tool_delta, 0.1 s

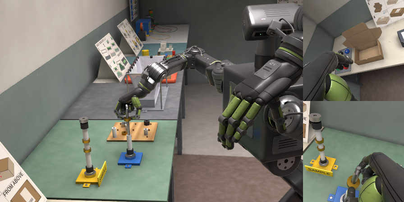R -123 582 1349, -10 90 -43, -97 1 25, 13, tips 17 27 107, 17 64 108, 7 45 63, -10 43 56, -22 42 51. L 171 300 618, 0 100 0, 96 0 27, 96, tips 15 12 123, 21 -106 124, 4 -106 125, -13 -107 122, -28 -104 102. Base. Camera 757, -2 35 94, 100 5 0

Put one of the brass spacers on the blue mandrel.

R480500538500500500487t500509495i502488494m500500501r500500500l500500500 B500500500
